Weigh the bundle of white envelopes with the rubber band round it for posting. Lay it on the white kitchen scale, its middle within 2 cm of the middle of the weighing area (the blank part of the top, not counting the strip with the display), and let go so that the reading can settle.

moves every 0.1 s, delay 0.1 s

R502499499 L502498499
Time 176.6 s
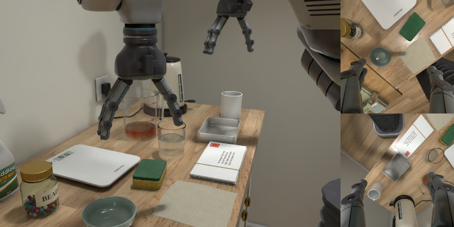C516 R543516485500600500409500458126t500425646i512574647m488574647e639471476 L487543390500600500591500542126t500575645i512426647m488426647e515461303

L505498504500501500500
L511497510500503500500
L520495520500507500500
L529494530500511500500
R502498500 L535493537500514500500
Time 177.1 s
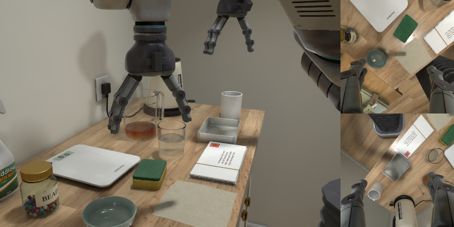C516 R544516484500600500409500458126t500425646i512574647m488574647e639471476 L494541399500600500594500533126t500575645i512426647m488426647e509462308

L537493539500515500500e471503534
L539495540501517500500e474499541
L538497539501518500500e479494545
L537500539501518500500e485488550
L537504539501518500500e493482555
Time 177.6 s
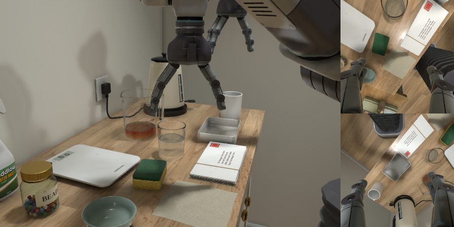C516 R543516485500600500409500458126t500425646i512574647m488574647e639471476 L513540420499600500600501503126t500575645i512426647m488426647e497460330

L536511538501517500500
L535519537501517500500
L532528533501517499500e497497559
L526536527501515499500e492510554
L520543521501512500500e485523548
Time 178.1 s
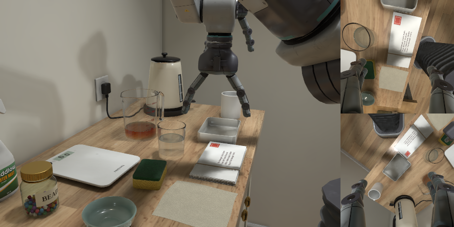C516 R544516485500600500409500458126t500425646i512574647m488574647e639471476 L530552438500600499596500473126t500575645i512426647m488426647e496455360

L515548515501508500500e484531544
L510547510e486531535
L506542505501501500500e489528527
L504531502e494519519
L502521500
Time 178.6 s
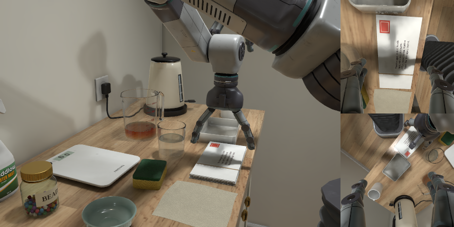C516 R543516485500600500409500458126t500425646i512574647m488574647e639471476 L535575443500600500594500466126t500575645i512426647m488426647e490468376

R502499499 L501511500
L501504500
hold
hold
hold
hold
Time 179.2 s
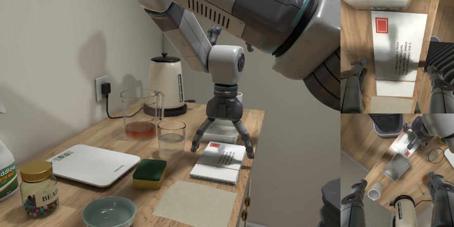C516 R543516485500600500409500458126t500425646i512574647m488574647e639471476 L535579443500600500594500466126t500575645i512426647m488426647e490469378

L502498499
L502497499
L502497499
L502497499
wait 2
L501499499t500497500i500503500m500503500
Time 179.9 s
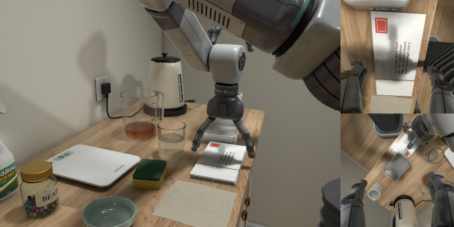C516 R543516485500600500409500458126t500425646i512574647m488574647e639471476 L535578443500600500594500466126t500575645i512426647m488426647e490469378

L501501499t500497501i500503501m500503501
L501503500t500498500i500502500m500502500
L500505500t500497501i500502501m500502501
L500505500t500501500i500499500m500499500
L501504499t500501500i500500499m500500499
L501504499t500501499
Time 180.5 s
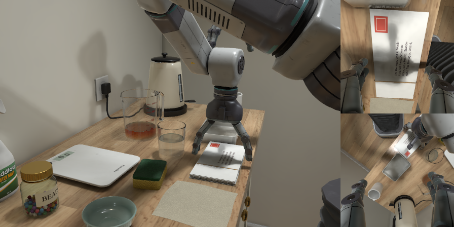C516 R543516485500600500409500458126t500425646i512574647m488574647e639471476 L534580443500600500594500466125t500571646i512429647m488429647e490470379

L501504500e496510503
L501504500i500499500m500499500
L500505500
L501505499e497506502
L501504500e496510502
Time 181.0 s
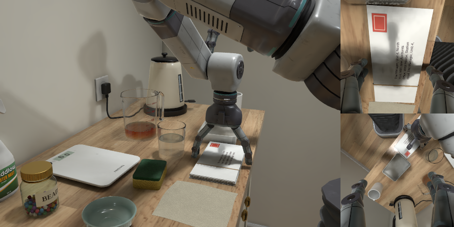C516 R543516485500600500409500458126t500425646i512574647m488574647e639471476 L534584443500600500594500466126t500572645i512428646m488428646e488473380

L501504500
L501504499
L501504499
L501498499
Li500501500m500501500
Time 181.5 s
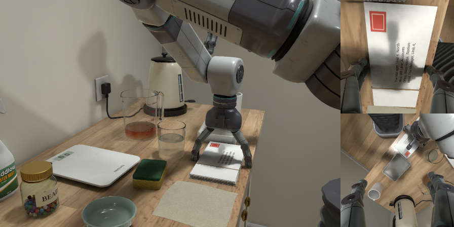C516 R544516484500600500409500458126t500425646i512574647m488574647e639471476 L534585444499600500594501466126t500573645i512428646m488428646e488475381

hold
hold
hold
hold
L502498499t500494500i500506500m500506500
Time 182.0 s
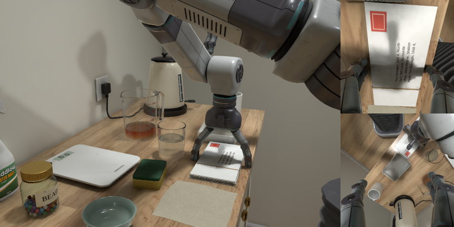C516 R543516485500600500409500458126t500425646i512574647m488574647e639471476 L534585443500600500594500466126t500573645i512428646m488428646e488475381

L501497499t500489500i500511500m500511500
L501497500t500488500i500512500m500512500
Lt500490500i500505500m500505500
Lt500500502i500501501m500501501
Lt500497503i500505502m500505502
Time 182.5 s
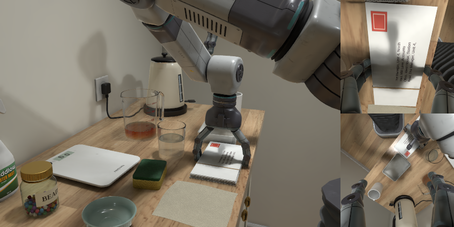C516 R543516485500600500409500458126t500425646i512574647m488574647e639471476 L534585443500600500594500466110t500565645i512437646m488437646e488475380

Lt500493503i500510502m500510502
L501498499t500490502
L501497499t500488502i500510501m500510501
L501490499
L501480500
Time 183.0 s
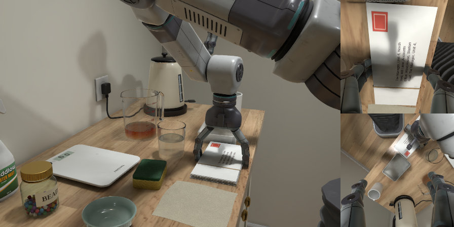C516 R543516485500600500409500458126t500425646i512574647m488574647e639471476 L534584443500600500594500466109t500565646i512439647m488439647e488474379

L502466500
L502457499
L502456499
L501462500
L501472500
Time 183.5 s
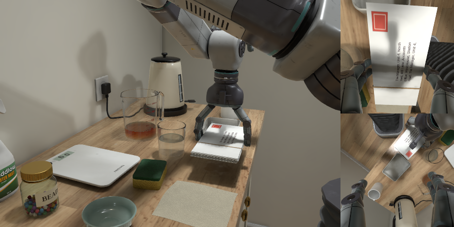C516 R544516484500600500409500458126t500425646i512574647m488574647e639471476 L534566443500600500594500466109t500565646i512439647m488439647e488468370

L501481500
L501489500
hold
hold
hold
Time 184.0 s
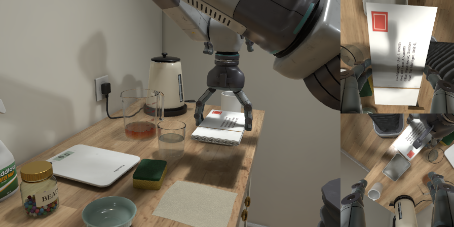C516 R543516485500600500409500458126t500425646i512574647m488574647e639471476 L534559443500600500594500466109t500565646i512439647m488439647e488467368

hold
L496494493
L490489486500501500500e492510479
L479484479
L470482474
L462482474500501500500
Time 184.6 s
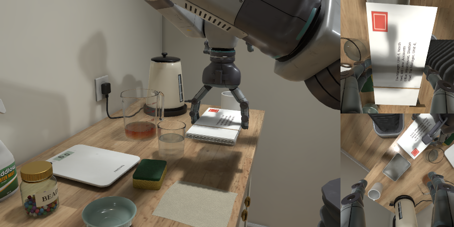C516 R544516485500600500409500458126t500425646i512574647m488574647e639471476 L529556439500600500594500465109t500565646i512439647m488439647e486471359

L458484476499501500500
L453488480499501500500
L452491484
L450494487499501501500
L449498489
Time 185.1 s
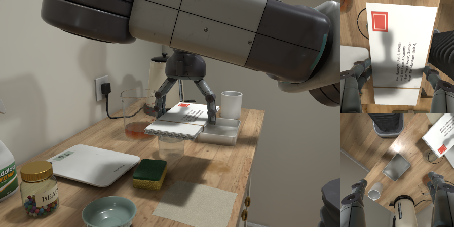C516 R543516485500600500409500458126t500425646i512574647m488574647e639471476 L506549427501600501593499464109t500565646i512439647m488439647e482488336

L448502492499501501500
L449505495
L448508498500501501500
L451513500500502501500
L453518503e498492510
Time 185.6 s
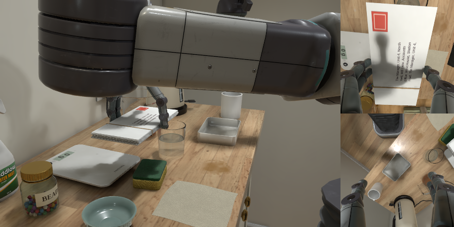C516 R543516485500600500409500458126t500425646i512574647m488574647e639471476 L476553424501600500592499462109t500565646i512439647m488439647e481499331

L456522507500501501500e497486517
L462529510500501501500
L467533513
L478534513
L486531513
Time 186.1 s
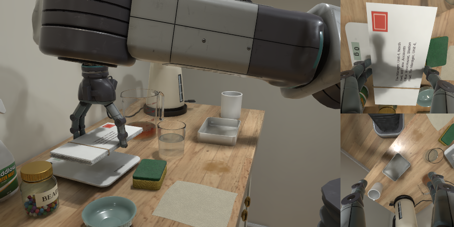C516 R543516485500600500409500458126t500425646i512574647m488574647e639471476 L454568429501600499592499460109t500565646i512439647m488439647e480491342

L494522509
L499513506
L502505503
L502501500
hold
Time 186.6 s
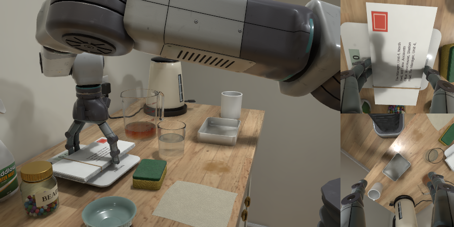C516 R543516485500600500409500458126t500425646i512574647m488574647e639471476 L451577433500600499592499460109t500565646i512439647m488439647e479490348

hold
L502500499500501500500
L502503499
L502504499
L501502500t500492501i500507501m500507501
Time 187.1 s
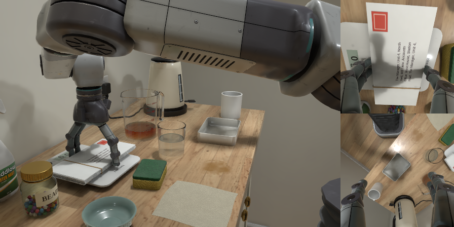C516 R543516485500600500409500458126t500425646i512574647m488574647e639471476 L452579433501600500591499459109t500565646i512439647m488439647e479491348

L501501499t500497500i500502500m500502500
Lt500501500i500499500m500499500
L502499499i500498500m500498500
Lt500502500i500498500m500498500
Lt500502500i500498500m500498500
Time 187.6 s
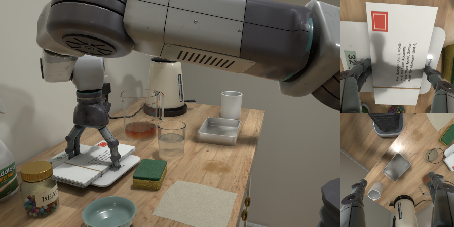C516 R543516485500600500409500458126t500425646i512574647m488574647e639471476 L452580433500600500591499459113t500567646i512437647m488437647e479491348

Lt500505500i500494500m500494500
Lt500507500i500493501m500491500
Li500492500m500492500
hold
L502494499i500497500
